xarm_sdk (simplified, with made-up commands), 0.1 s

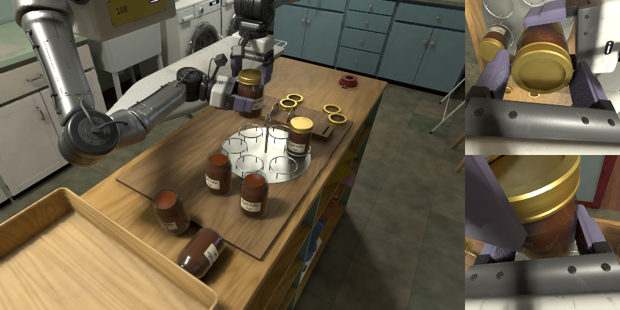R 439 29 230, 90 41 -16, 42 -91 0, 71. L 440 29 300, 0 -1 -100, -100 -3 0, 77. Base. Camera 837 -653 658, -43 65 -62, 83 56 0
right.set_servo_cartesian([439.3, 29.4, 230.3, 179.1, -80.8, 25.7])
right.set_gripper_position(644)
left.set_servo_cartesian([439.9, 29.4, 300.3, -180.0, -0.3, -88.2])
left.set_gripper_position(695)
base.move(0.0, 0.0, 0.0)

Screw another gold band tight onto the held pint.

right.set_servo_cartesian([439.7, 29.6, 231.9, 179.1, -81.0, 25.7])
right.set_gripper_position(532)
left.set_servo_cartesian([440.8, 29.8, 301.3, -180.2, 0.1, -70.2])
